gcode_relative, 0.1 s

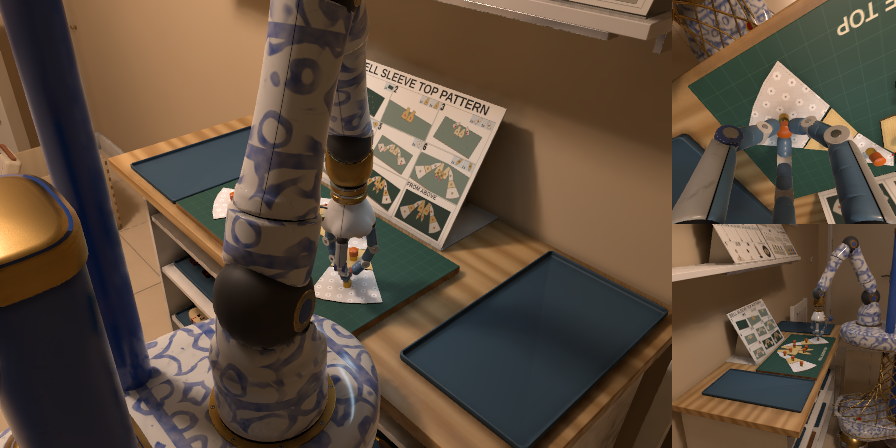R 344 178 59, 0 0 -100, 83 55 0, 12, tips 0 -14 146, 13 7 145, -11 7 146. Base. Camera -204 -431 693, 54 63 -55, 76 -65 0

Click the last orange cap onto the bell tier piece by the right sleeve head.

G91 G1 X0.0 Y0.3 Z-2.4 A0.0 B0.0 C0.0 S0.0
